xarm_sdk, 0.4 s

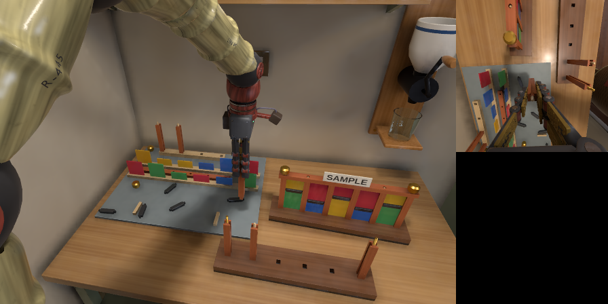R 596 151 1014, 0 1 -100, -87 -50 -1, 17. Base. Camera 119 -228 1490, 61 55 -57, 66 -75 -2
arm.set_servo_cartesian([595.9, 151.3, 1013.7, -179.6, 0.5, -60.2])
arm.set_gripper_position(112)
base.move(0.0, 0.0, 0.0)

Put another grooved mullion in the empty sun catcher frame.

arm.set_servo_cartesian([550.5, 41.2, 1015.9, -180.2, 0.1, -60.2])
arm.set_gripper_position(61)
